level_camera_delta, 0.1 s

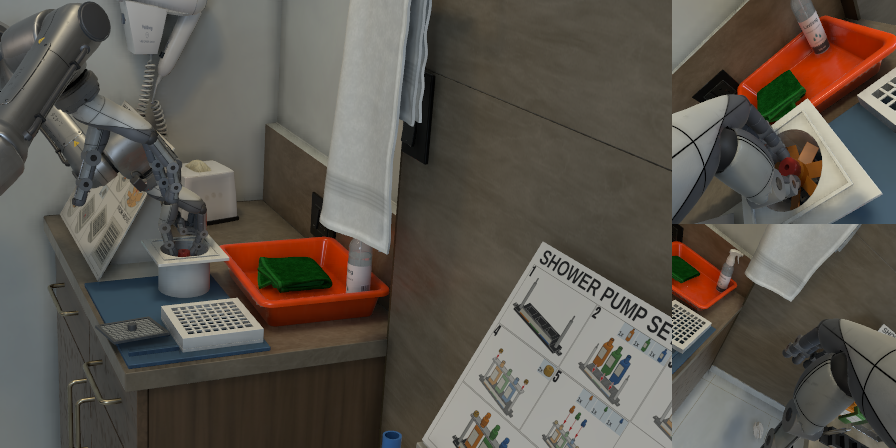R -266 456 1432, 0 100 0, 93 0 36, 104, tips 9 -10 133, 25 112 135, 7 113 135, -11 113 131. L -250 731 1958, -1 100 1, -93 0 -38, 9, tips 16 -33 134, 16 -68 135, 7 -47 74, -11 -44 65. Base. Camera 818, 2 32 95, 100 -6 0

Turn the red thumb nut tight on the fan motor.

R500500500500500500500 L500500501498519499501t500501500i500499500m500500502r500500502 B500500500
